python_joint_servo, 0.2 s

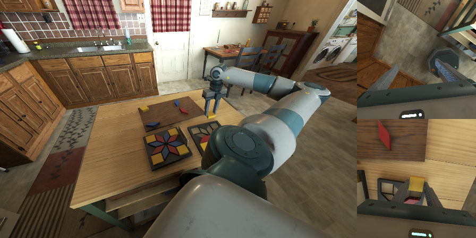R joints 93 118 -90 114 -91 93 36, 236 -691 75, 0 -1 -100, -64 -77 1, 50. L joints 1 113 17 126 119 -90 39, 377 438 259, 0 0 -100, 0 -100 0, 128. Torso joints 610. Base. Head -59 41. Camera 95 -73 544, 39 -64 -66, -85 -52 0
right.servo_j([1.627, 2.051, -1.573, 1.991, -1.588, 1.624, 0.632])
right.gripper.move(0.050)
left.servo_j([0.023, 1.976, 0.289, 2.202, 2.079, -1.568, 0.686])
left.gripper.move(0.128)
torso.move(0.610)
base.move(0.000, 0.000, 0.000)
head.move(-1.021, 0.714)

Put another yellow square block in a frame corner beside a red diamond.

right.servo_j([1.619, 2.160, -1.569, 2.108, -1.573, 1.620, 0.651])
right.gripper.move(0.040)
left.servo_j([0.023, 1.979, 0.291, 2.198, 2.083, -1.570, 0.684])
torso.move(0.608)
